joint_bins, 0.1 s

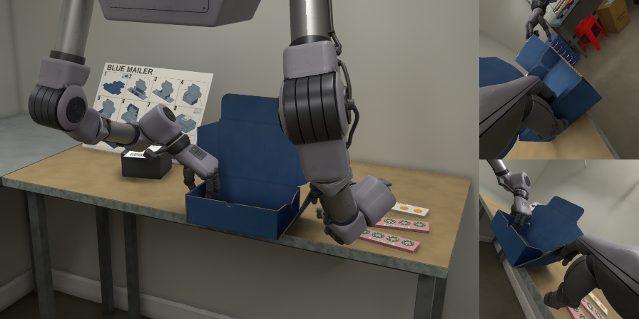R joints -48 18 90 -44 41 39, 181 -238 887, 42 33 -85, 66 52 53, 64, tips 15 7 124, 24 87 126, 5 87 126, -11 40 66, -27 38 60. L joints -25 4 94 -133 64 70, 242 94 837, 20 -2 -98, -3 100 -3, 4, tips 15 -32 124, 21 -52 124, 5 -51 125, -12 -43 54, -28 -40 51. Torso joints 627. Base. Camera -984 -604 1415, 85 42 -32, 44 -90 1

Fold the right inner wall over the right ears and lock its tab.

128 122 130 120 127 130 172 128 128 128 128 128 128 128 128 128 128 128 128 128 128 128 128 128 128 128 128 128 0 128 128 128 128 128 128 128 128 128 128 128 128 128 128 128 128 128 128 128
